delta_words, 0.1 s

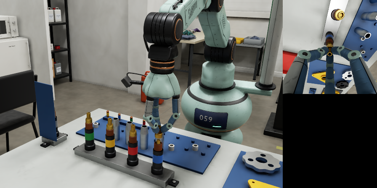R 53 312 664, 0 100 1, 70 -1 71, 6, tips 0 -12 146, 10 6 146, -9 5 146. Base. Camera 469, 1 32 95, 100 -2 0

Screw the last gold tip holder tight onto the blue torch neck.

R left 1 down 1 near 1 tipnear 1 ccw 3 close 6t500510495i488493493m513492492 B500500500
